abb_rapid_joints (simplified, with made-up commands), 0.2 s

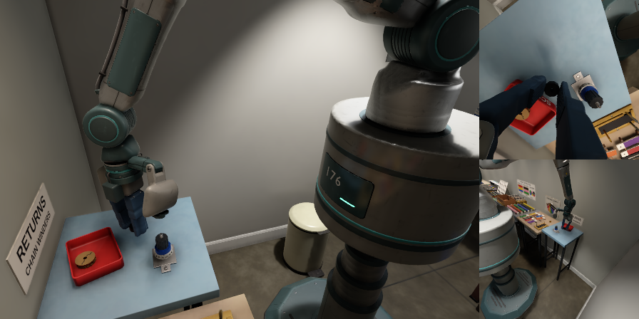R joints 16 63 90 5 31 -58, 586 -145 52, -5 6 -100, -61 79 8, 24. Torso joints 247. Base. Camera 580 373 496, -36 -80 -49, -92 40 3
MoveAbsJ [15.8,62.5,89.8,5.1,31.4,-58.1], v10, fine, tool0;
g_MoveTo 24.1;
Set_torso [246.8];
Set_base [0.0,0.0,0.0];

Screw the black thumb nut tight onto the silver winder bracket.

MoveAbsJ [14.8,60.3,92.1,1.2,32.1,-81.7], v100, fine, tool0;
g_MoveTo 15.4;
Set_base [0.0,0.1,0.0];
